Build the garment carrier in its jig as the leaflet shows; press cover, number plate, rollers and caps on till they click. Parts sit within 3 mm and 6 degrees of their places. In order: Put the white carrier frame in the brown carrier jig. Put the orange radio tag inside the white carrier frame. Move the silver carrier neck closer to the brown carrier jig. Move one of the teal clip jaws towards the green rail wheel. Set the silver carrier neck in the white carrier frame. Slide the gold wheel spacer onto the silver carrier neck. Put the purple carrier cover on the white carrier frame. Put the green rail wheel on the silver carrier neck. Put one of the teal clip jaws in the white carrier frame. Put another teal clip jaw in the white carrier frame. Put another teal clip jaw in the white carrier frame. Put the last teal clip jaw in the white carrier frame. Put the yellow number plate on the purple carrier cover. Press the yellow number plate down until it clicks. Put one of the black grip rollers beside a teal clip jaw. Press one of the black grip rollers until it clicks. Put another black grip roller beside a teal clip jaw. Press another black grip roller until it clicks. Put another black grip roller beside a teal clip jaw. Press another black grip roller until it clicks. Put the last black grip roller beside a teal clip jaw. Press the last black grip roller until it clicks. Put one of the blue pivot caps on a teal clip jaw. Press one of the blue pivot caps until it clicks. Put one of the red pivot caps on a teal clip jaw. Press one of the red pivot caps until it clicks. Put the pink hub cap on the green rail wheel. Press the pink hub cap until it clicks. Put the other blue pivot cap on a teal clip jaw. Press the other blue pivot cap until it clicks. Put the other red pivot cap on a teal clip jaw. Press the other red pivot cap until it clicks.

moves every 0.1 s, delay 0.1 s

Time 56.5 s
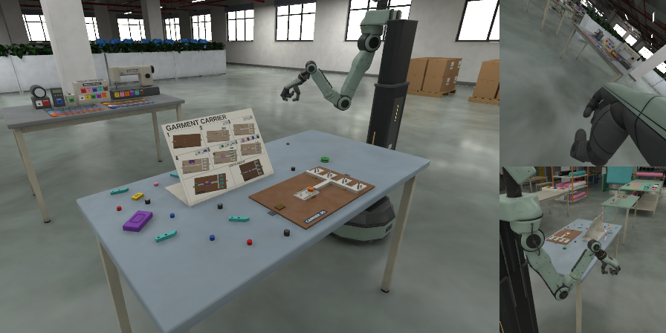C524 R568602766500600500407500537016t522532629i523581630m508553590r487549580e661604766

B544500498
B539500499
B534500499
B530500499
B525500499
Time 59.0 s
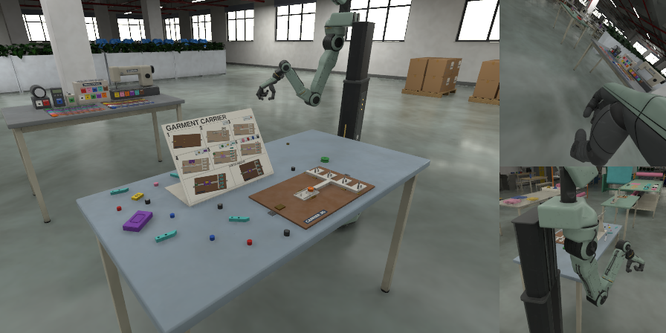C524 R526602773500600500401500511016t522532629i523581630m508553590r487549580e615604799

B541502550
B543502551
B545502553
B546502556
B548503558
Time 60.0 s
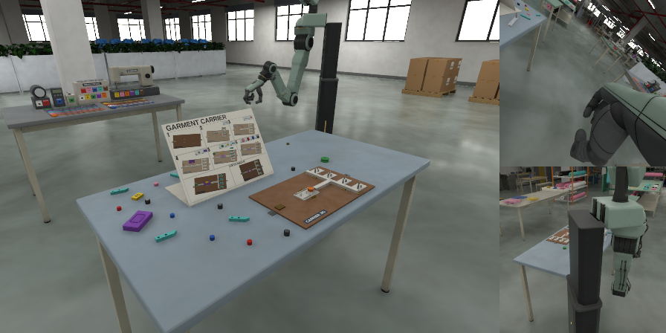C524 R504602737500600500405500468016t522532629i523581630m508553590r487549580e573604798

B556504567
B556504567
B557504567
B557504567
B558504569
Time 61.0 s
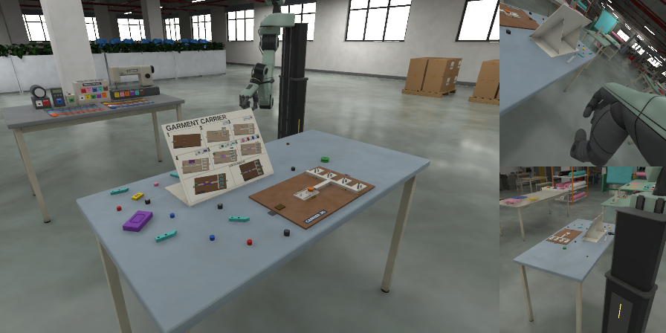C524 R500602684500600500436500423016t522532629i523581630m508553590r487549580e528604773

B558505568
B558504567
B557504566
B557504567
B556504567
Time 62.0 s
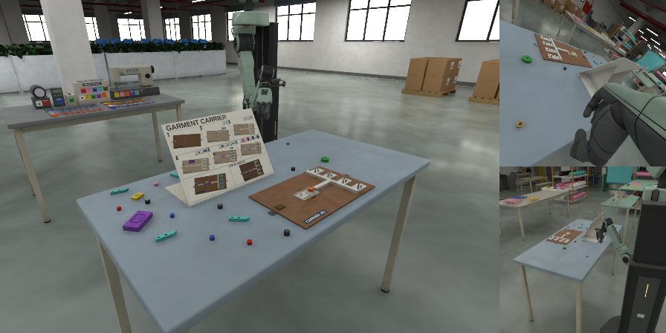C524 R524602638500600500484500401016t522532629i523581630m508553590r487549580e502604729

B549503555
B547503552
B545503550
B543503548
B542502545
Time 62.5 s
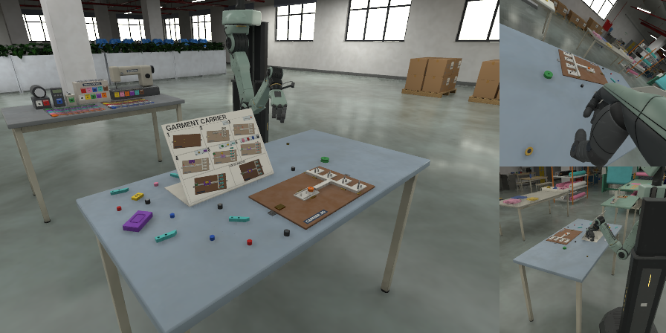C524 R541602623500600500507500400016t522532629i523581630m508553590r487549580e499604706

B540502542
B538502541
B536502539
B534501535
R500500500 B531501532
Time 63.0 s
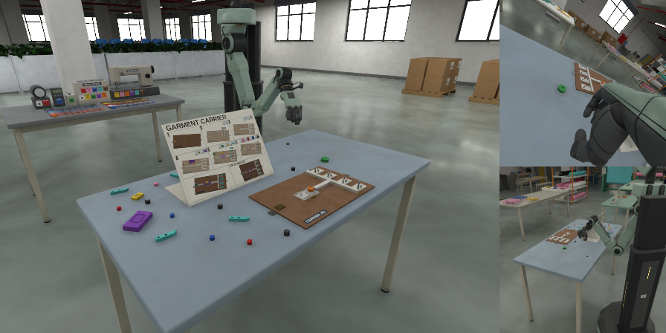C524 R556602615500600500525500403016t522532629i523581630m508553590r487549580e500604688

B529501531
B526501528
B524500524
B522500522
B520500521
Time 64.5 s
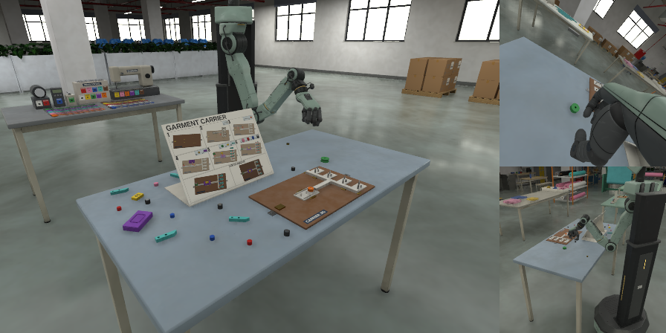C524 R575602607500600500544500410016t522532629i523581630m508553590r487549580e506604666

hold
hold
R489503496500499500500t500502500i500498500
R475506491500498500500t500501500i500499500
R460511485499497499500t500503499i500497499m500500498r500500498
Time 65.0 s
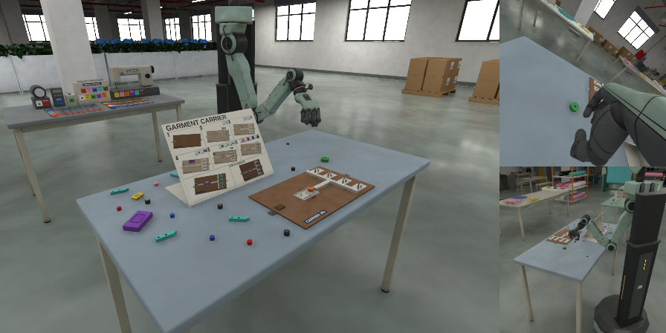C524 R572603606500600500545500411015t522532629i523580630m508553590r487549580e504605667

R449515481499496499500t500502500i500498500m499500500r500499500
R446517481500495500500t500501500m500500499r500500499
R447516483500495500500t500499501m500500501r500500501
R448515486499496500500t500499500
R449513488499496500500t500502499i500497499m500500499r500500499
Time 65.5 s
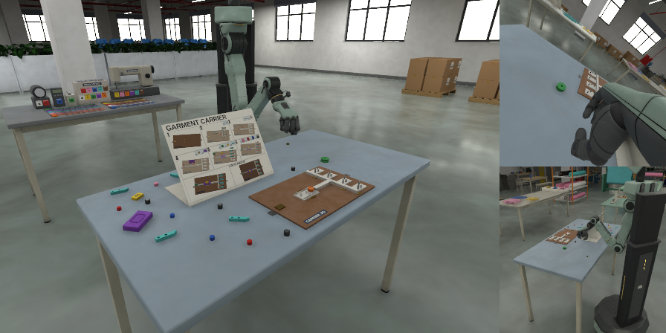C524 R544611596501600500553499415013t522534629i523579630m508553589r487548579e487609673

R450512490499496501500t500501500i500499500m500500501r500500501
R451512491499496501500
R452511492499496501500i500501501m500500501r500500501
R453510492499496500500
R453510492500496500500
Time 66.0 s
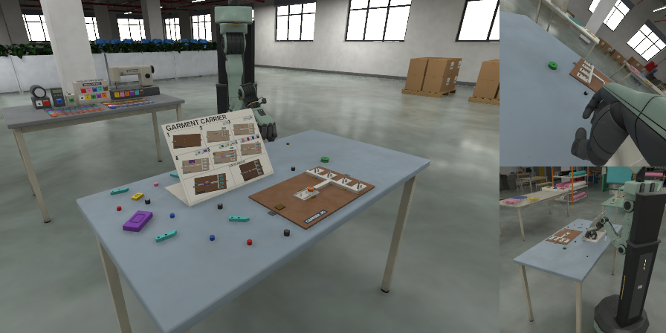C524 R516618591502600498560497420011t522535629i523578631m508552590r487548580e478610682

R453510491500496501500
R452510489500495501500
R451510486500495501500
R448510481500495501500
R446509476500495501500
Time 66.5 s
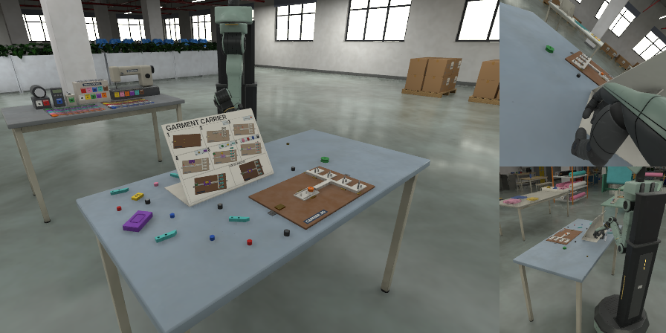C524 R489623584503600498567496426011t522535629i523578631m508553590r487548580e477610680

R446507472500495501500
R449505468500495501500
R451502464500495500500
R458501465499495500500
R470502473499496501500
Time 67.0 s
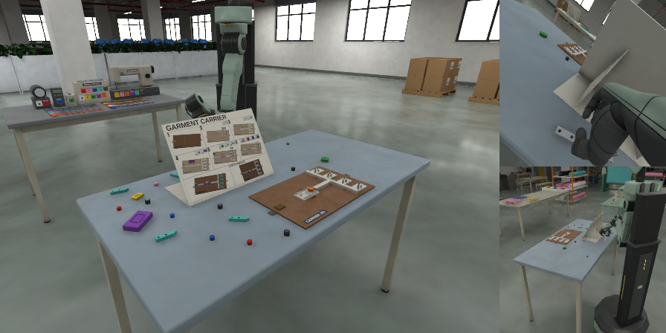C524 R461626567504600498574496433011t522535629i523578631m508553590r487548580e466606659

R482503483
R493502493
R499500499
hold
R500500500500500500500
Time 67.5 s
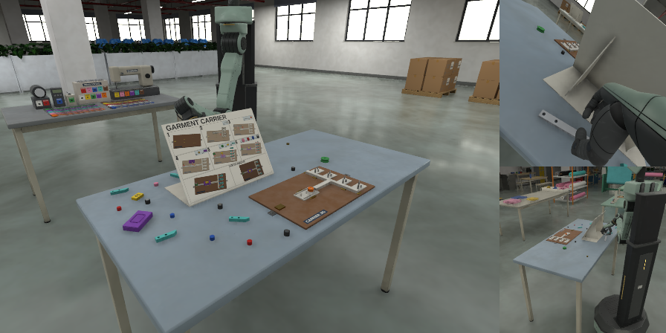C524 R454627561503600497576496435011t522535629i523578631m508553590r487548580e460602650

hold
hold
R501509500
R501518499
R500522500
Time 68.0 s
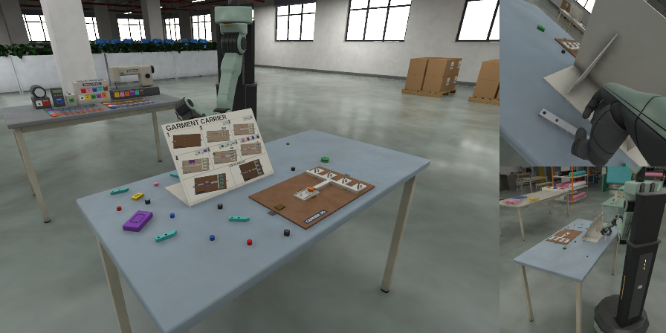C524 R454630561503600498576496435011t522535629i523578631m508553590r487548580e460602651

R500520500
R500516500
R500510500
R500505500
hold
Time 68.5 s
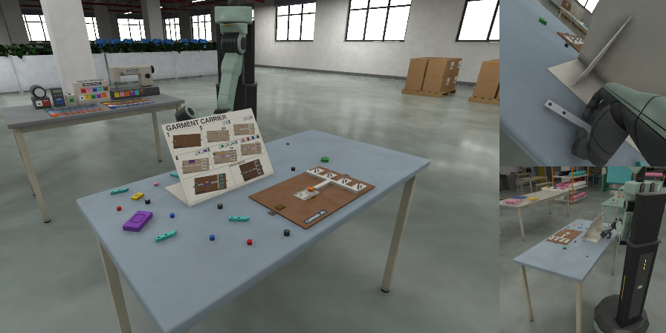C524 R454639561503600498576496435011t522535629i523578631m508553590r487548580e462603653

hold
R500501500t500504500i500496500
Rt500505500i501495500
Ri501495500
Ri501495500
Ri500495500
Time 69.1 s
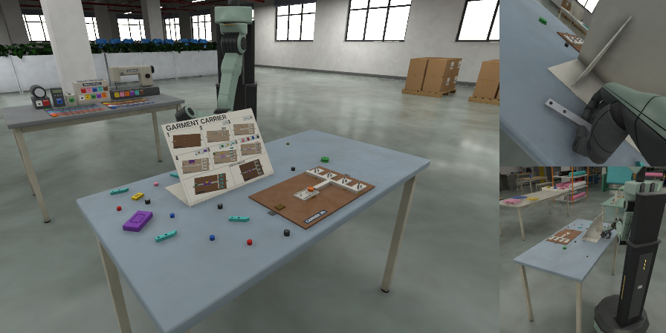C524 R454639561503600498576496435005t523539628i524573631m508553590r487548580e462603653

Rt500501500i499500500
Rt500500499i500498499m500500499r500500499
Rt501503497i501496497m500500496r500500496
Rt501506497i502492496
Ri501493497m500500496r500500496
R501493501t500508498i501492497m500500496r500500497
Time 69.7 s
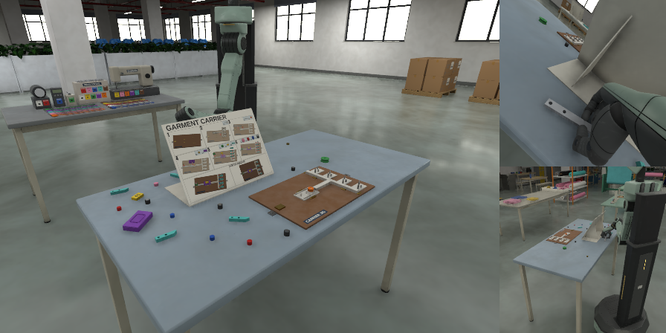C524 R454639561503600498576496435003t523539627i525570630m508553586r487548576e462603653

R503481503m500500496r500500497
R512473512m500500496r500500497
R526473526t501508497i502491496m500500496r500501497
R538479535
R545487536m500500497r500501497
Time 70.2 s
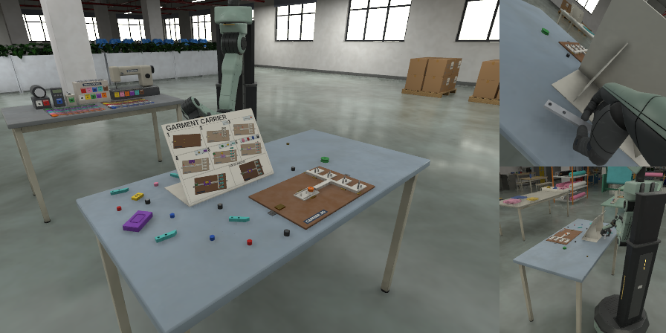C524 R462628568503600497576496435002t522540628i525570631m508553580r487549572e464605657

R550495532500501500500m500500497r500501497
R554499526501502499500
R556501518501503499500m500501498r500501498
R558501510500504499500
R559500503500504499500
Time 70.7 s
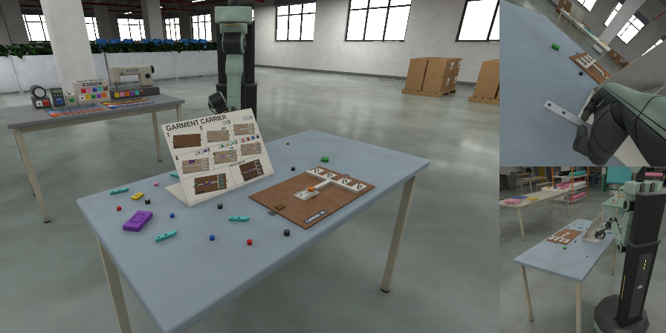C524 R491626583502600497573497432002t522540628i525570631m508553576r487551568e475610675

R558500498500503499500
R558500494500503499500
R559500492500504499500
R560500491499504499500
R560501491499503499500
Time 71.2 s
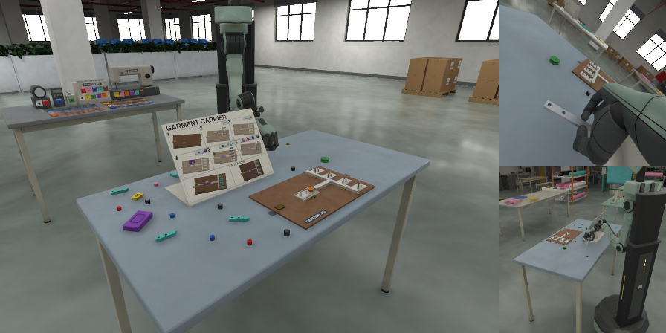C524 R523626581502600498568497427003t522540628i525570631m508554576r487551568e479610675

R559503491500502499500
R559508491500502499500
R549515492
R531521494
R515519496
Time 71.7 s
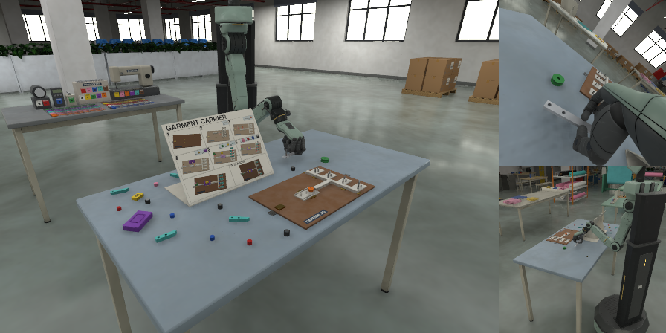C524 R552631576501600498565497424003t522540628i525570631m508554576r487551568e488608666

R505510498
hold
hold
hold
hold
hold
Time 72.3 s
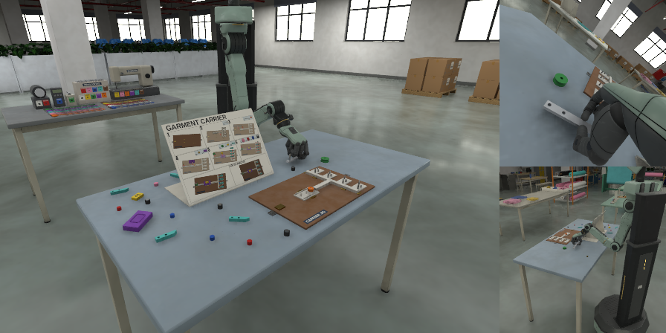C524 R555635576502600497565496424003t522540628i525570631m508554576r487551568e489608666

R499500500
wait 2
R499505500498503498500
R498511500497505497500
R499510501499504498500
R500506500
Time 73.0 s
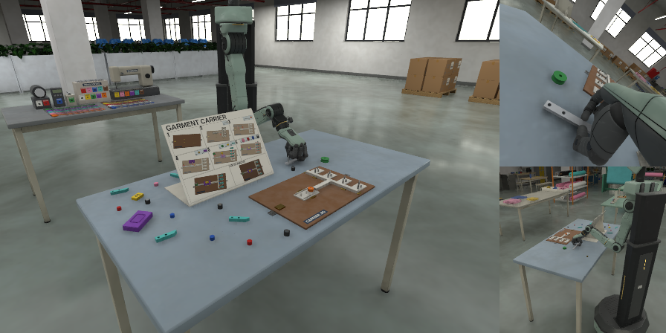C524 R554638575505600495562493422003t522540628i525570631m508554576r487551568e487608669

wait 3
Rt501504499i501495498
R500500500t500499500i500499500
Ri500501500
Rt500499500
Rt500499500i500501500
Ri500501500
Rt500495500i499506500m500500501r500500501
R500498500t500493500i498509499m500499506r500498506
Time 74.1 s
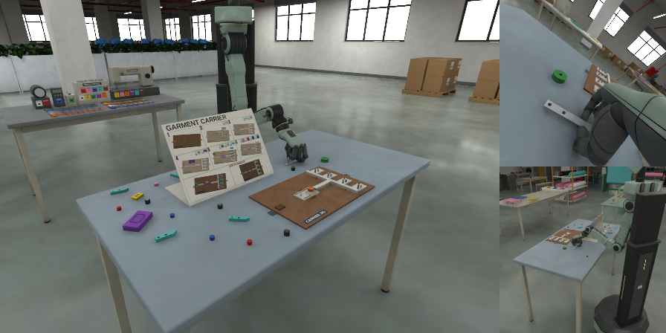C524 R554638575505600495561493421006t522538628i525572631m508554576r487551568e487608670

R498487501t500492501i499506499m500500507r500499506
R492476503499502500500t500498501m500500507r500499507
R474474509500506500500t500502500m500500507r500499506
R456477515500511500500t500504500m500499506r500499505
R446485516500513500500r500499504
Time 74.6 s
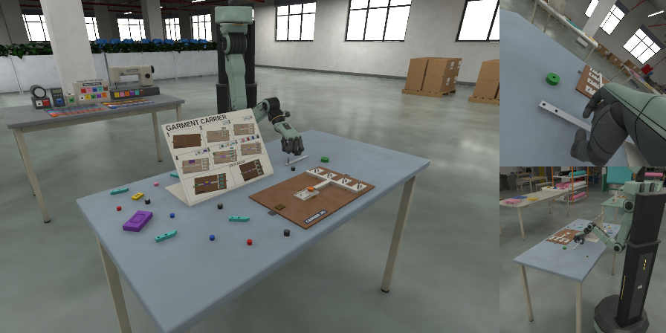C524 R546629578505600494556492417014t522533629i524579630m508553586r487549577e485609671

R442493515500514500500m500500502r500500502
R441498511501514501500
R441500507501515501500
R440501503500515501500
R439501500500514501500
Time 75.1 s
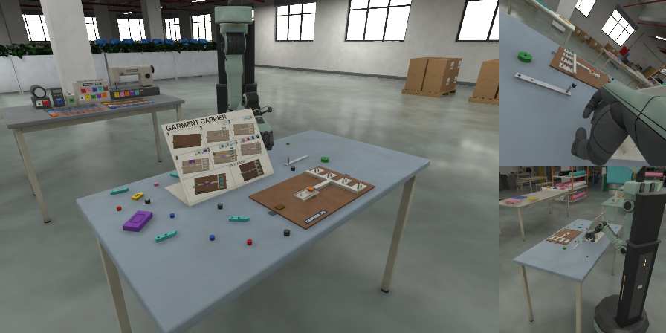C524 R514626584504600493531492405012t522535629i524579630m508553589r487548580e477610688

R439501495501514502500
R440501490501514502500
R442501485500514501500
R442501482500514501500
R443500478500514502500
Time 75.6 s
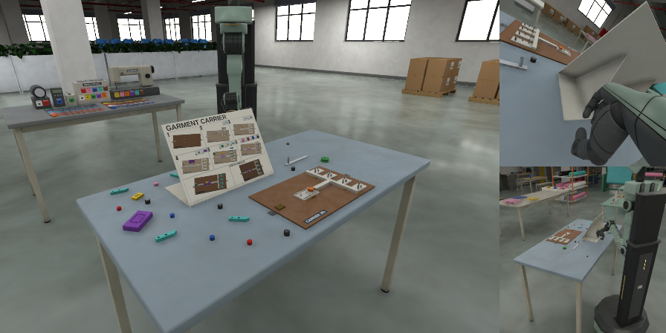C524 R482626579502600493506493400012t522535629i524579630m508553589r487548580e478610691

R445500473500515502500
R447500469500515501500
R448500466500514501500
R450500463500514501500
R453500461500515501500
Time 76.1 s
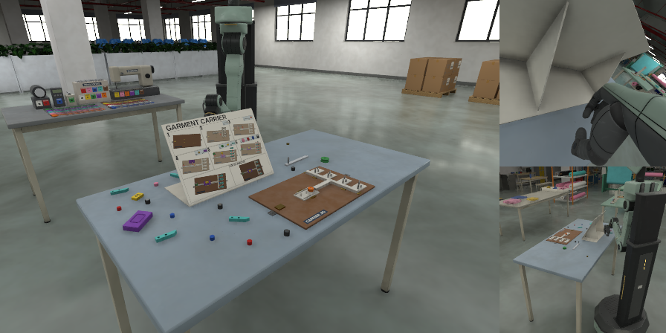C524 R452626563500600493479493402012t522535629i524579630m508553589r487548580e475609674

R456501459500515502500
R457501457500515502500
R459503455499515501500
R462507455499514501500
R473513466499511501500
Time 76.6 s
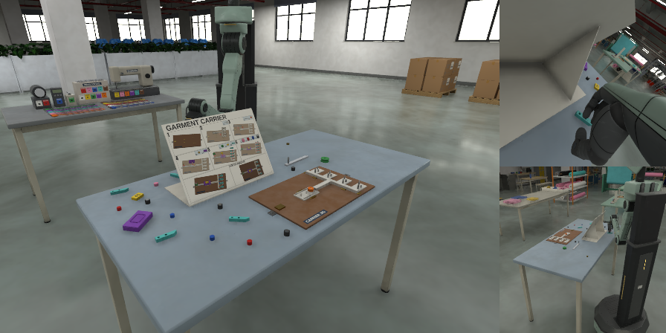C524 R429627540498600494453494412012t522535629i524579630m508553589r487548580e466603651

R484515480499507501500
R493510491
R498503497
hold
hold
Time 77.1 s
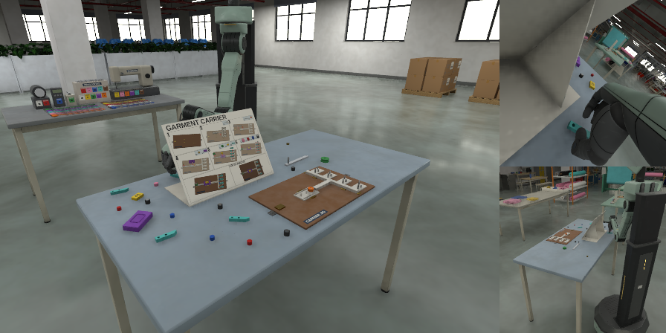C524 R422632532497600494446494416012t522535629i524579630m508553589r487548580e463599642

R500508499
R499516499500500501500t500502499i500497499m500500499r500500499
R499515500t500501500i500499500m500500501r499500500
R499509500t500501499i500498499m500499500r500500499
R500504500t500504499i500496499m500500498r500500497
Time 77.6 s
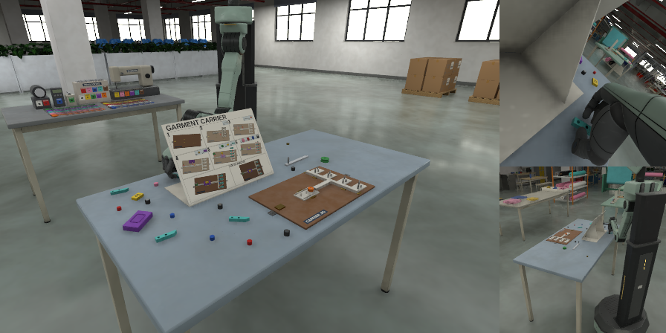C524 R422638532496600494446493416010t522536629i524577630m508553589r486548579e463600643

Rt500500499i500499500m499500500r501500500
Rt500499501i500501501m500500501r500500501
Rm500500502
hold
hold
R500500501
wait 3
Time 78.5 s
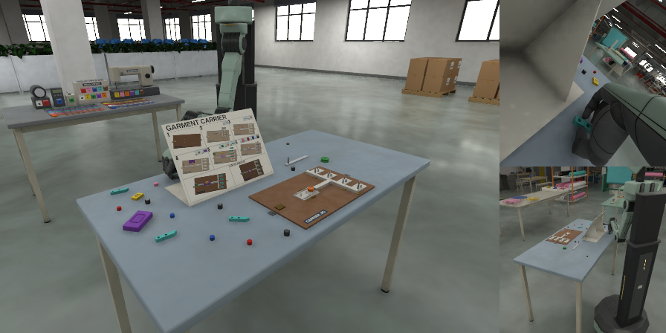C524 R422638532496600494446493416010t522536629i524577630m508552590r486548579e464600644

Rt500504499i500497500
Rt500505499i500495500
Rt500505500
Ri501495500
Ri501495500
Rt500496500i500499500
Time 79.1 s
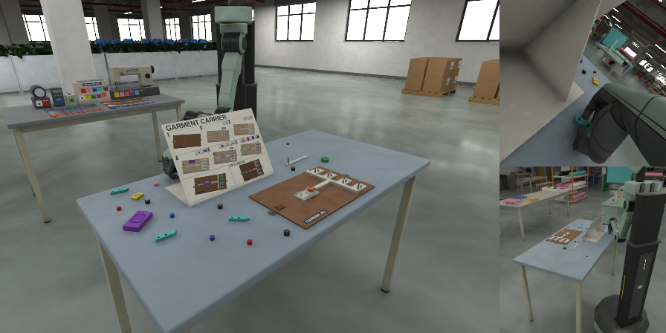C524 R422638532496600494446493416002t522541629i524572631m508552590r486548579e464600644

Rt500498499i500499499m500500499
Rt500502498i500498498m500500496r500500497
Rt501506497i501494497r500500496
Rm500500496
R501493502500499500500m500500496r500500497
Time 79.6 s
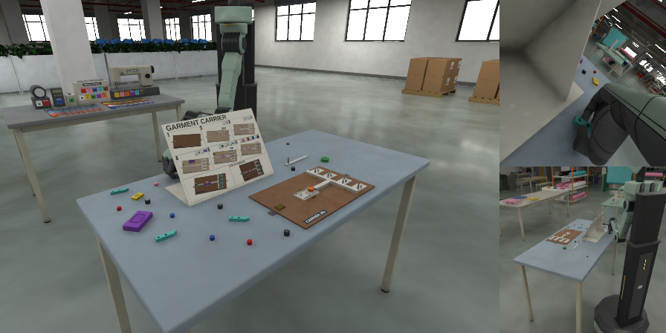C524 R422638532496600494446493416001t522540627i525569629m508552586r486548576e464600644

R503481504500498500500t500505499m500500496r500500497
R510473513499494500500m500500496r500500497
R523474527499486500500m500500496r500501497
R533480538500480500500i501495498m500500496r500501497
R540489543500476500500
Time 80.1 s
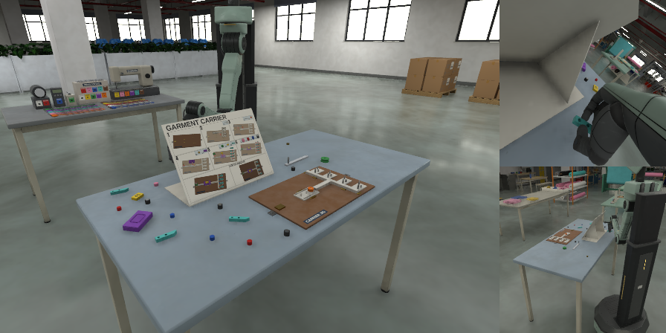C524 R429627541497600492459491409001t522540628i524569630m508553580r486549572e465603649

R544496545500474500500m500501497r500501497
R547500543500473500500
R549501540501473499500
R551501538501473499500m500501499r500502499
R553501535501472499500
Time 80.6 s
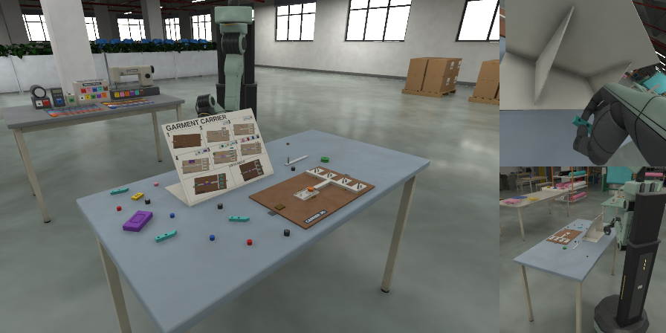C524 R454625564499600490507491401002t522540628i525569630m508554576r486550568e472609670

R555501532501471499500
R556500529501471499500
R558500526501471499500
R559501524501471499500
R560501521500472499500
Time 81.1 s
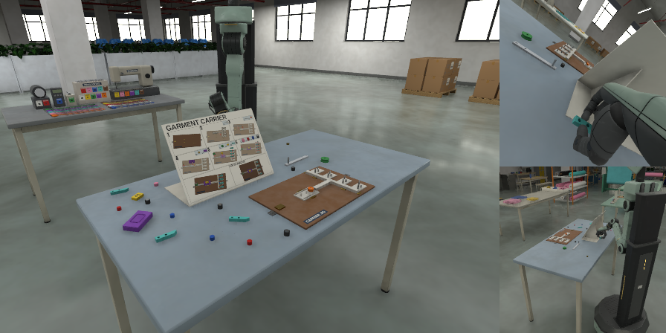C524 R485625581503600492558491419002t522540628i525569630m508554576r486552568e477610682

R561501519500472499500
R562500518501471499500
R562500515501471499500
R563501513501472499500
R563501513501472499500
